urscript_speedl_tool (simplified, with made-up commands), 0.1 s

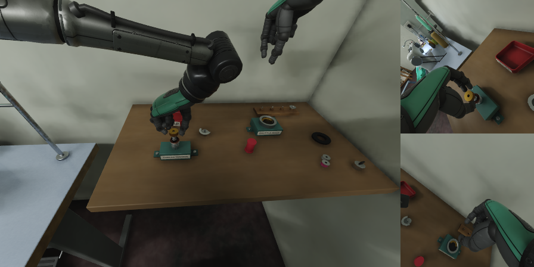R 175 113 418, 0 100 0, -15 0 99, 15, tips 15 25 124, 15 68 125, 6 44 74, -10 40 66, -22 39 60. L -62 274 310, -1 100 1, 97 1 -24, 28, tips 14 -25 125, 24 -67 125, 6 -69 126, -10 -42 57, -22 -42 52. Base. Camera 1231, 2 68 73, 100 -3 0

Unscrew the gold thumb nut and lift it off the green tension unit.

right: speedl(in_tool([0.000, 0.000, 0.000, 0.00, 0.00, 0.00]), a=5)
right: rq_move(213)
right: set_thumb([0.000, 0.000, 0.000])
right: set_index([0.000, 0.000, 0.000])
right: set_middle([0.000, 0.000, 0.000])
right: set_ring([0.000, 0.000, 0.000])
right: set_little([0.000, 0.000, 0.000])
left: speedl(in_tool([-0.010, -0.001, -0.008, 0.04, -0.03, 2.14]), a=5)
left: rq_move(172)
left: set_thumb([0.000, 0.000, 0.000])
left: set_index([0.000, 0.000, 0.000])
left: set_middle([0.000, 0.000, 0.000])
left: set_ring([0.001, 0.011, 0.033])
left: set_little([0.009, 0.015, 0.031])
set_base([0.000, 0.000, 0.00])
